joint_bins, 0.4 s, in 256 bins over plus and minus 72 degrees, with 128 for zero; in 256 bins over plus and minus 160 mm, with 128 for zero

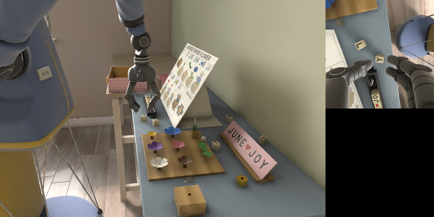R joints 131 15 -117 133 -53 19 29, 503 19 868, 0 0 -100, -100 9 0, 31, tips 0 -28 177, 15 27 178, -15 26 178. Torso joints 500. Camera 590 -907 1235, -1 93 -38, 100 1 0

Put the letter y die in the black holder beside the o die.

125 127 127 128 128 124 128 53 128 128 128 128 128 128 128 128 128 128
